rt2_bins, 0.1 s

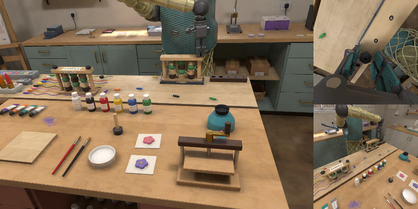R 495 276 1028, 0 0 -100, -86 -50 0, 38. Base. Camera 1735 662 1467, -75 -42 -51, -44 89 -7

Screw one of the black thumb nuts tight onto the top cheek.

0 128 128 128 128 128 168 169 128 128 128
